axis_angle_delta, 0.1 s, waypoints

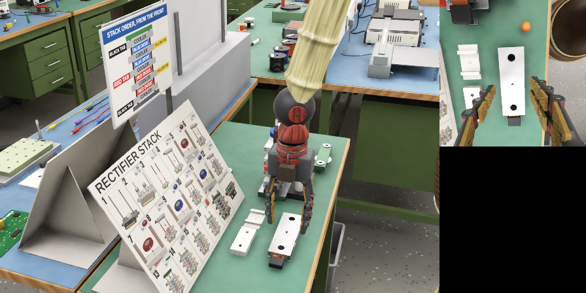R 542 23 59, 0 0 -100, -94 33 0, 64. Camera 665 861 703, 3 -88 -48, -100 -2 -2

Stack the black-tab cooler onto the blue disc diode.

position: 0.0 0.0 -2.4; rotation: -0.61 0.34 0.72 0.3; gripper: 2.4
